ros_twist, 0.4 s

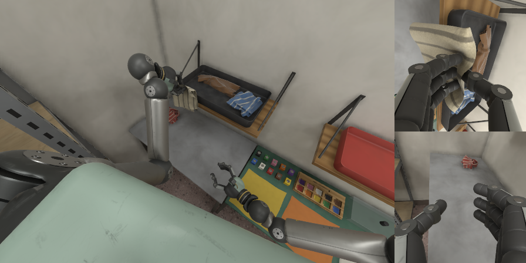R 387 31 231, 48 82 -30, 87 -42 26, 40, tips 0 -30 145, 23 28 147, 0 28 147, -23 28 147. L 596 312 507, 69 -14 -71, 70 -12 70, 1, tips 0 8 143, 23 -6 145, 0 -11 147, -23 -6 145. Base. Head 23 54. Camera 121 28 915, 53 23 -81, 39 -92 0

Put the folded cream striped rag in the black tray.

right_twist: {linear: {x: 0.001, y: 0.000, z: 0.000}, angular: {x: 0.00, y: 0.00, z: 0.00}}
right_gripper: {position: 0.041}
right_thumb: {thumb_x: 0.000, thumb_y: 0.000, thumb_z: 0.000}
right_index: {index_x: 0.000, index_y: 0.000, index_z: 0.000}
right_middle: {middle_x: 0.000, middle_y: 0.000, middle_z: 0.000}
right_ring: {ring_x: 0.000, ring_y: 0.000, ring_z: 0.000}
left_twist: {linear: {x: 0.084, y: -0.013, z: -0.006}, angular: {x: 0.04, y: 0.12, z: -0.04}}
left_gripper: {position: 0.000}
left_thumb: {thumb_x: 0.000, thumb_y: 0.000, thumb_z: 0.000}
left_index: {index_x: 0.000, index_y: 0.000, index_z: 0.000}
left_middle: {middle_x: 0.000, middle_y: 0.000, middle_z: 0.000}
left_ring: {ring_x: 0.000, ring_y: 0.000, ring_z: 0.000}
cmd_vel: {linear: {x: 0.000, y: 0.000}, angular: {z: 0.000}}
head: {pan: 0.00, tilt: 0.00}
